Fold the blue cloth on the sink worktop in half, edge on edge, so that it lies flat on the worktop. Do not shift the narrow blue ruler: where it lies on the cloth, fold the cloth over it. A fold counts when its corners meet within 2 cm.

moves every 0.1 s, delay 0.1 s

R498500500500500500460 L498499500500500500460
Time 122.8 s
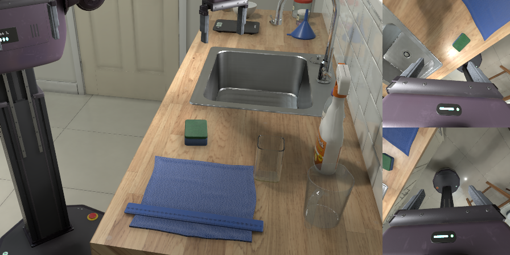C532 R413581459500600500418500443110e338515451 L522597515500600500418500443110e470520571

R504500501499498499460 L499499496498502499460
R514500502499495498460e511497507 L500499488495504499460
R527502504498491497500e519497510 L502500480492506498500
R538504505497487495500e527500509 L504501472489509497500
R544507505497486494460e530503507 L504503467487511497460
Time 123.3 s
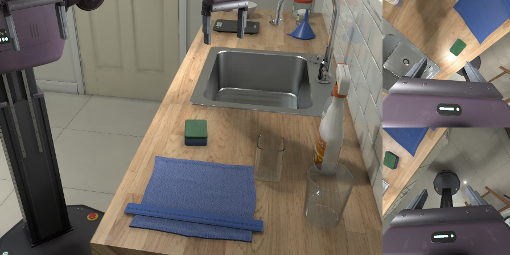C532 R422582460503600498424501435089e342514454 L523597508502600491414497449089e471521573

R544509505497486494460 L504504466487511496460
R543511505497486494465 L503504465487510496465
R542514505497486494500 L502504466487510497500
R541516505497486494500 L502506466486511497500
R541518505497485494500 L503508467486511496500
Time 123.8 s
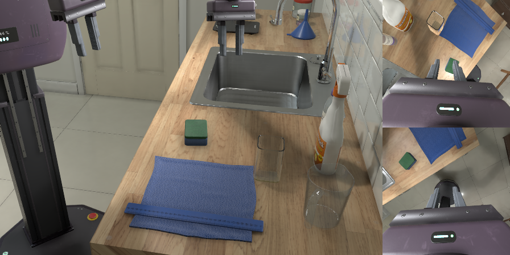C532 R447589464514599495445504417032e359517458 L526600489503594467405493469033e477528575

R540520505497485494500e528513508 L503509469487510496500
R538522505497486494500e526514508 L502510471487510496500
R535524504496486494500 L501511473486511496500
R531526504497485494500 L500512475486511497500
R527527504497485493500 L500514478487511497500
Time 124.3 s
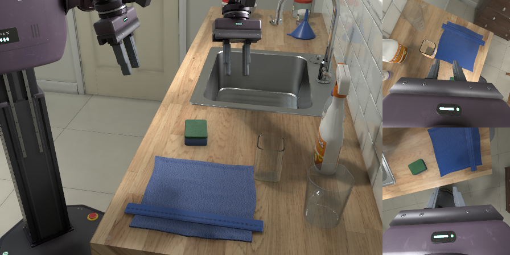C532 R469601466525597495470502405032e373524462 L529606472500583444401494491033e484538576

R523528503497486493500 L500515480487511496500
R517527502497488495500 L500515485488509496500
R510526502498492497500 L499516490491506498500
R505521502e509511499 L499515494494504499500
R501517501500499499500e507508500 L498514497
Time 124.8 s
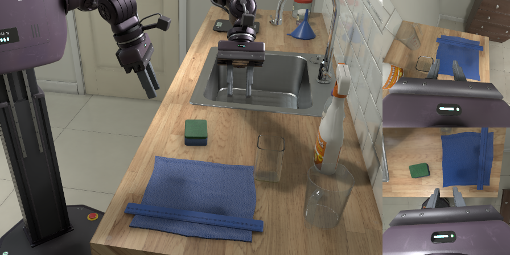C532 R480616468533594497491500400032e381533460 L530616463494570429400499508033e489548576

R499510500 L498509499
L498503500
hold
hold
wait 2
L498499501
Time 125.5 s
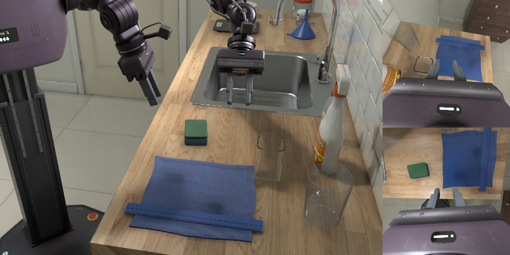C532 R480620468534594497491500400032e382534460 L530619463494569428400500509033e490550575

R497499500 L497498502
R496498500
L497498501
R498499501
hold
R498501501
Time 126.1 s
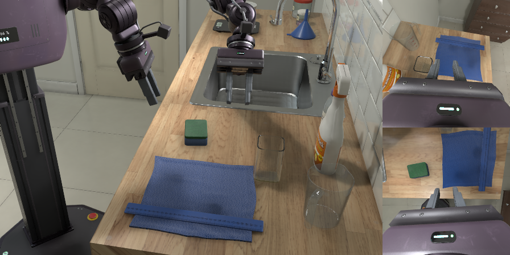C532 R480619468534594497491500400032e382534460 L529619463494569428400500509033e490550576

R498503500e502506501 L498503500e501503496
R498508500e502512501 L498508500e501509496
R498514500e502518501 L498514501e501516496
R498520501e503522501 L499519501e501520496
R498524501e504525500 L499524501e502522496
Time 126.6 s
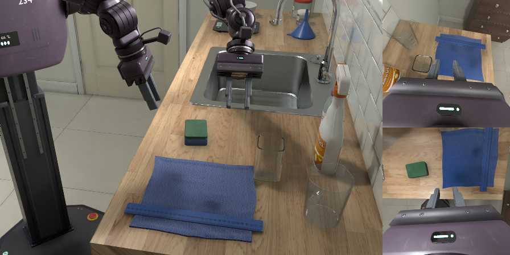C532 R480624468534594497491500400032e382538459 L529623463494570428400500509033e490554576

R498524500e504524500 L498523501e502521496
R499519500e503521501 L498518500e501519497
R498516501e502520502 L498515501e500518497
R498518501e502522501 L498518501e501520496
R498519500e502522501 L498518501e501520496
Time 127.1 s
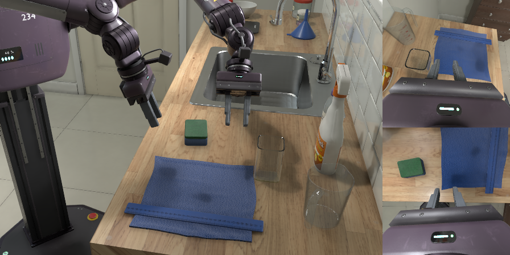C532 R480636468534594497491500400032e382549459 L529635463494569428400500509033e490565576

R499519500e502522501 L499519500e501520496
R498518500e502521502 L498518500e501519497
R498518500e502521501 L498517501e501519497
R498518500e502521501 L498517501e501519497
R498518501e502522501 L498517501e501519497
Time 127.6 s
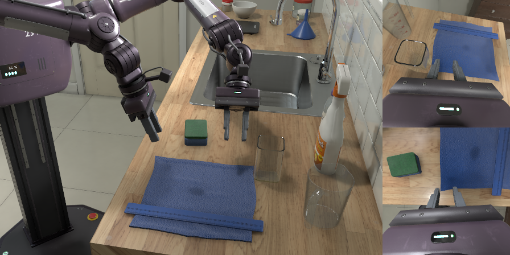C532 R480647468534594497491500400032e382560459 L529646463494570428400500509033e490575575

R498518501e502522501 L499518501e501520496
R499518500e502522501 L499518500e501520496
R499519500e502522502 L498519500e501520496
R498518500e502521502 L498517500e500520497
R498512500e501519502 L498512501e500519498
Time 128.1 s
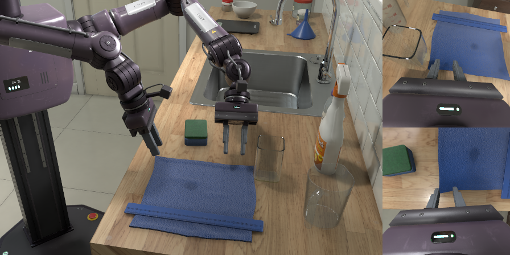C532 R480658468534594497491500400032e382571459 L529657463494570428400500509033e490586575

R498506501e501513502 L498505501e500512498
L498501501
hold
hold
hold
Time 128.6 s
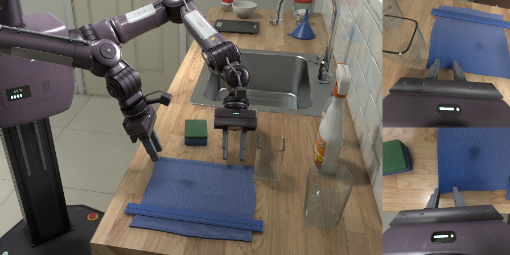C532 R480661468534594497491500400032e382576460 L529660463494569428400500509033e490591576

R499500500
R499500500 L499500500
R499502500 L500502500
R500504499 L500504500
R500505499 L500504500
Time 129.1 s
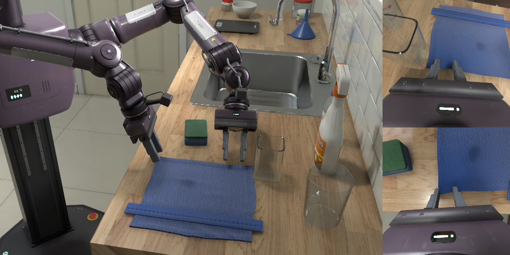C532 R480662468534594497491500400032e382576460 L529661463494569428400500509033e490592575

R500505499 L501504500
R500505500 L501504500
R499505500e504508497 L500504500
R499505500e504509496 L499504500
R499505500e503508497 L498505500
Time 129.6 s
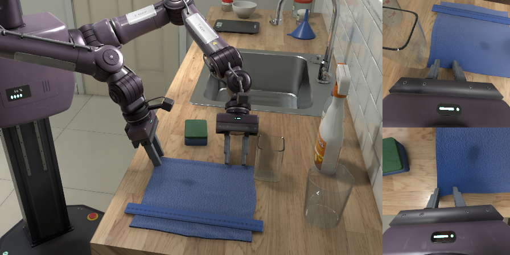C532 R481665468534594497491500400032e383579459 L530664462493569428400500509033e491592574

R498505501e503507498 L498505501
R499499500e502502502 L499499501
R499499500
hold
hold
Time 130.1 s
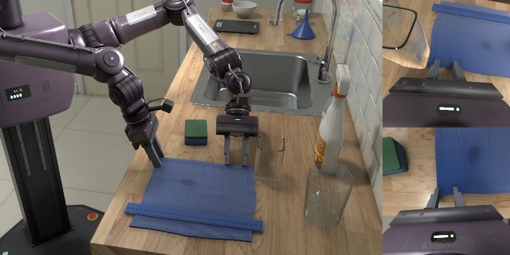C532 R481666467534594497491500400032e384580458 L531665462494569428400500509033e491593574

R498500501
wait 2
R498501501 L498500501
L498502500
R498502499 L497503500
R497503497500500500492 L495503500500500500492
R497503496 L494503500
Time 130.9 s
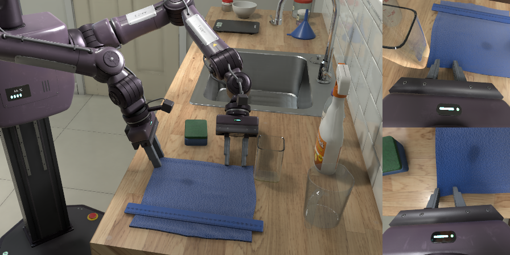C532 R481666467534594497491500400032e384580458 L530665462494569428400500509033e491593574

R498503495500500500490 L494503500501500500490
R498503495 L495503500501500500490
R498503495 L495504500501500500490
R499503497500500500490 L496504500
R499503496500500500490 L496503501501500500494
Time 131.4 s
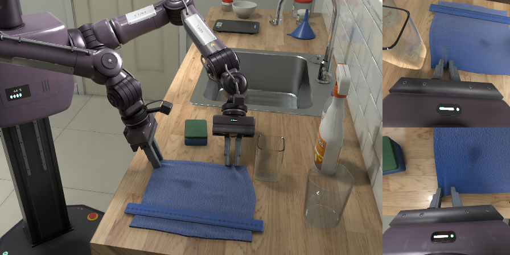C532 R480666465535594497491500400022e383580457 L528665462494569428400501509013e491593574

R498502497500500500494 L496503501501500500494
R498502497499500501494 L497504500
hold
R498502499500500500500 L498503501
L498503501
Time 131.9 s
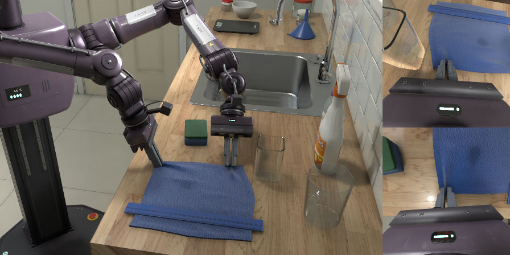C532 R481666464534594497491500400005e383580457 L527665462494569428400501509006e491593575

hold
hold
R498497498 L498497500
R498490496 L498490498
R498481494 L498481493
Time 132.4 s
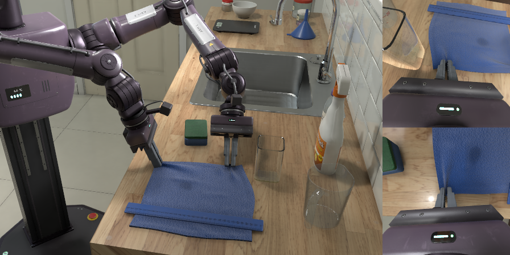C532 R480665464535594497491500400005e382580456 L527665462494569428400500509005e490593575

R497475491 L497474490
R495473486 L495472484499500499500
R495473481 L495472478
R495476475500501501500 L495476473499499499500
R495481470 L494481469498498499500
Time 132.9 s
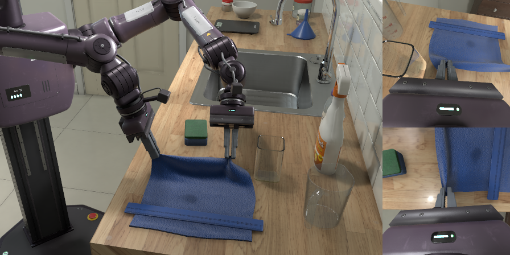C532 R480653457535594497491500400005e379575456 L526652454494569428400501509005e489587570

R494488468e497498499 L494488467498498499500
R493494467 L494494466
R493499467 L493500465498499499500
R493506467 L493506466
R494513469499500500500 L494512468498499499500
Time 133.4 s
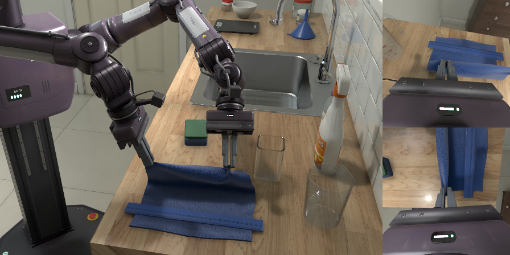C532 R477648439534594497491500400005e376574454 L523647436497567426400503506005e489585555

R494517472 L494516471
R495519478 L495518478499499499500
R496517484500500500500 L495517483
R496515489 L496514489
R497510493 L498510494
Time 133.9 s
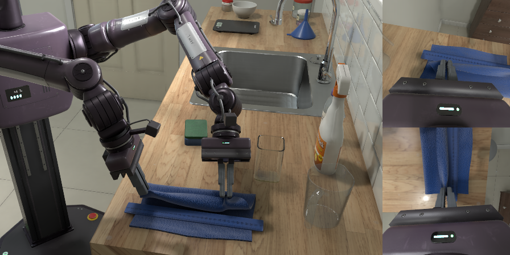C532 R476657425533594497491500400005e376580448 L521657421499566425400504505005e489589542

R497505497 L498505498
hold
hold
hold
R498499499 L498499495
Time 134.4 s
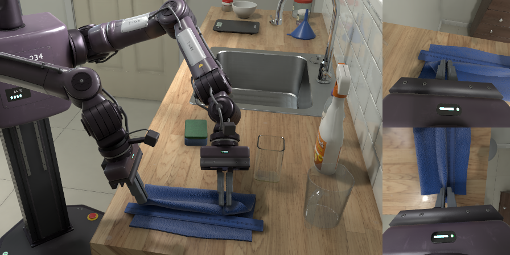C532 R475660423533594496491500400005e376582447 L521660419499566425400504505005e489591539

R498500496 L497499489
R498500496 L496499489
R498499497500500500517 L497499492500500500517
L498499497
hold
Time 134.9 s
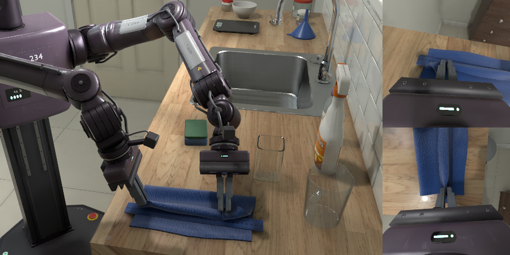C532 R475660421533594496491500400005e377582447 L520660414499566425400504505005e488592535

hold
hold
hold
R497499500 L498498500
R497492501 L498491500
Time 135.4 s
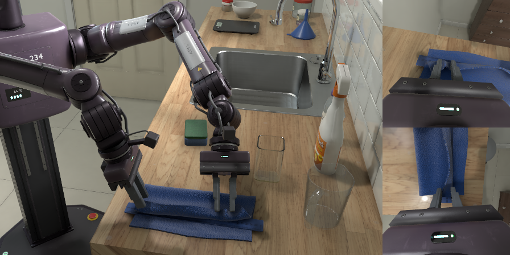C532 R475660422533594496491499400022e377582447 L520660414499566425400504505022e488592535

R497483501500500500540 L498482501
R494471503500500500540 L496470505
R490463505500500500540e493482508 L493462509500500500540
R481462510500500500540e484477505 L487462516500500500540
R473468514500500500540e476478501 L482468523500500499540
